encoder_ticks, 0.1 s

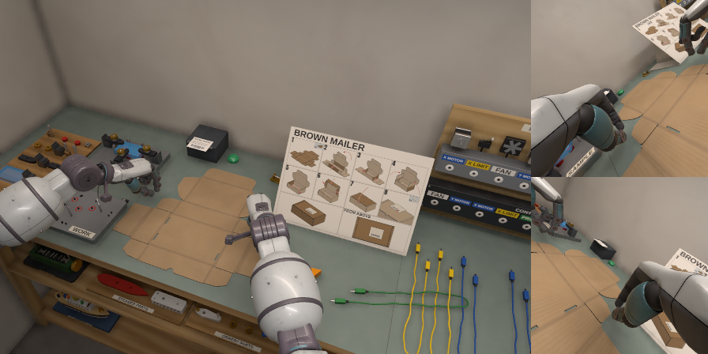R joints 82 34 -60 75 52 -37 12, 965 -131 59, 30 15 -94, 84 43 34, 0, tips 22 46 154, 25 70 155, 8 54 93. L joints 71 34 -39 76 52 -44 -2, 961 228 56, 31 -14 -94, -87 37 -34, 0, tips 22 -48 153, 25 -69 154, 9 -54 92. Torso joints 471. Base. Camera 195 -451 1009, 69 26 -68, 38 -92 3
2985,2434,1363,2906,2643,1629,2181,0,22,46,154,25,70,155,8,54,93,2858,2433,1608,2909,2641,1550,2028,0,22,-48,153,25,-69,154,9,-54,92,471,0,0,2048

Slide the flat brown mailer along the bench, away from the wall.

2969,2426,1362,2890,2634,1651,2176,0,22,46,154,25,70,155,8,55,92,2844,2425,1606,2893,2639,1574,2015,0,22,-46,153,25,-70,155,8,-54,92,471,0,0,2048
